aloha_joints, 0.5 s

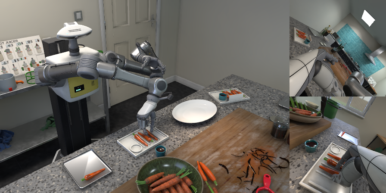R joints 115 17 -111 70 106 -96 163, 727 -33 33, 21 -2 -98, -9 -100 0, 7, tips 16 34 134, 17 68 135, 7 47 79, -11 44 71. L joints 32 58 16 144 -132 79 -52, 520 215 236, 63 -77 -8, -77 -64 5, 104, tips 9 10 133, 25 -112 135, 6 -113 135, -11 -113 131. Torso joints 585. Base. Camera 1385 -763 777, -60 63 -49, 72 69 1
[0.550, 1.005, 0.286, 2.512, -2.298, 1.386, -0.914, 1.00, 0.009, 0.010, 0.133, 0.025, -0.112, 0.135, 0.006, -0.113, 0.135, -0.011, -0.113, 0.131, 2.006, 0.298, -1.946, 1.224, 1.842, -1.673, 2.852, 0.07, 0.016, 0.034, 0.134, 0.017, 0.068, 0.135, 0.007, 0.047, 0.079, -0.011, 0.044, 0.071, 0.585, 0.000, 0.000, 0.000]

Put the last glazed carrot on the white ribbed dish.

[0.551, 1.004, 0.284, 2.513, -2.300, 1.387, -0.914, 1.00, 0.009, 0.010, 0.133, 0.025, -0.112, 0.135, 0.006, -0.113, 0.135, -0.011, -0.113, 0.131, 2.071, 0.514, -1.955, 1.433, 1.761, -1.601, 2.626, 0.11, 0.015, 0.032, 0.134, 0.016, 0.070, 0.135, 0.007, 0.047, 0.080, -0.011, 0.044, 0.070, 0.586, 0.000, 0.000, 0.000]
